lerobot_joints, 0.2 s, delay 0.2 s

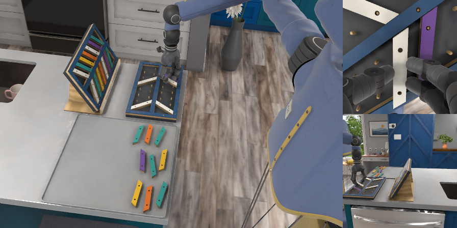R joints 106 79 -122 104 -74 -1 -119, 593 -656 983, -1 0 -100, -61 -80 1, 14, tips 0 -19 176, 15 17 178, -15 19 178. Torso joints 845. Base. Camera 483 885 2149, 4 -74 -67, -99 -11 6
{"j1.pos": 105.7, "j2.pos": 79.2, "j3.pos": -121.8, "j4.pos": 103.9, "j5.pos": -74.1, "j6.pos": -1.5, "j7.pos": -119.0, "grip.pos": 9, "thumb_x.pos": 0.0, "thumb_y.pos": -18.6, "thumb_z.pos": 176.2, "index_x.pos": 15.2, "index_y.pos": 17.1, "index_z.pos": 178.1, "middle_x.pos": -15.2, "middle_y.pos": 18.7, "middle_z.pos": 178.1, "t1.pos": 844.8, "forward.pos": 0.0, "left.pos": 0.0, "turn_left.pos": 0.0}

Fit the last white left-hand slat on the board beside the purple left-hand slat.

{"j1.pos": 104.9, "j2.pos": 79.3, "j3.pos": -121.9, "j4.pos": 103.8, "j5.pos": -72.9, "j6.pos": -2.1, "j7.pos": -119.6, "grip.pos": 0, "thumb_x.pos": 0.0, "thumb_y.pos": -6.1, "thumb_z.pos": 171.4, "index_x.pos": 15.2, "index_y.pos": 6.1, "index_z.pos": 174.1, "middle_x.pos": -15.2, "middle_y.pos": 8.9, "middle_z.pos": 174.7, "t1.pos": 844.9, "forward.pos": 0.0, "left.pos": 0.0, "turn_left.pos": 0.0}
